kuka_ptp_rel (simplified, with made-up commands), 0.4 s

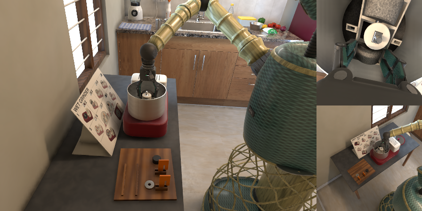R joints 133 44 40 115 112 64 -36, 671 -241 187, 0 1 -100, 100 -4 0, 77. Torso joints 542. Base. Camera 651 792 803, -4 -83 -56, -100 1 5

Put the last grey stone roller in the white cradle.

GRIP(64.5)
